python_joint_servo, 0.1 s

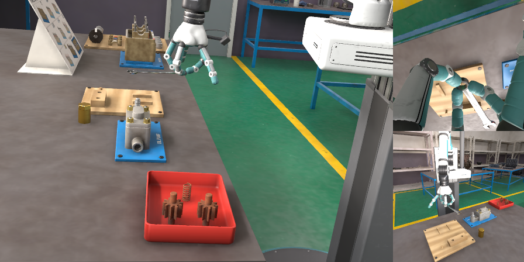R joints 17 29 124 1 23 -50, 480 -124 121, 6 -1 -100, 85 53 5, 18, tips 0 -7 131, 112 -36 130, 13 19 133, -14 15 133, -112 -36 130. Torso joints 715. Camera 346 1198 441, 6 -94 -35, -99 -10 9
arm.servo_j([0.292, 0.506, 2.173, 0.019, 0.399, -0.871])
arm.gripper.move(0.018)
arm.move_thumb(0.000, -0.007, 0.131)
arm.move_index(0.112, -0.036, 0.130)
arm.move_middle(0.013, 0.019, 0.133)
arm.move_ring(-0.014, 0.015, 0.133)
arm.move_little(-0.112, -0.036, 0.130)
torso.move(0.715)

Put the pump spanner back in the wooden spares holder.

arm.servo_j([0.241, 0.484, 2.215, -0.046, 0.382, -0.424])
arm.gripper.move(0.003)
arm.move_thumb(0.000, 0.005, 0.119)
arm.move_index(0.112, -0.036, 0.129)
arm.move_middle(0.005, 0.007, 0.123)
arm.move_ring(-0.003, 0.005, 0.123)
arm.move_little(-0.112, -0.036, 0.129)
